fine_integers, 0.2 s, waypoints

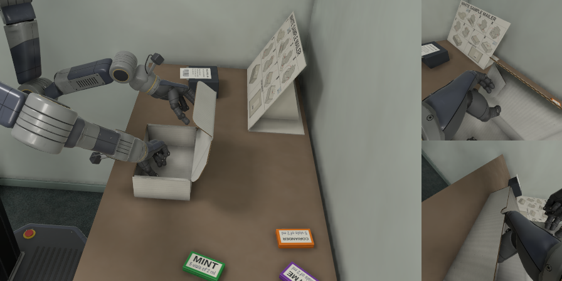R 501 3 17, 43 3 -90, 1 100 4, 50, tips 12 16 124, 20 79 124, 6 83 125, -10 41 65, -21 39 58. L 591 80 166, 57 -49 -66, -57 -81 12, 41, tips 15 -19 124, 23 -77 124, 6 -72 125, -10 -41 62, -21 -39 56. Base. Camera 667 -942 895, -2 78 -62, 100 5 4
50077,279,1729,298,26976,462,5004,1247,1592,12383,2046,7939,12378,612,8252,12496,-979,4069,6451,-2132,3949,5811,59143,7967,16632,24835,-7068,10564,4093,1503,-1873,12400,2264,-7689,12351,648,-7243,12544,-987,-4112,6183,-2145,-3938,5589,0,0,0

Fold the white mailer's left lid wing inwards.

50087,-110,269,222,27047,168,5595,1512,1171,12443,2372,8218,12511,606,8211,12501,-982,4067,6463,-2107,3952,5817,60631,7693,16065,24569,-7494,10411,3894,1491,-2089,12499,2319,-7638,12506,697,-7276,12531,-995,-4139,6385,-2148,-3940,5784,1,11,0
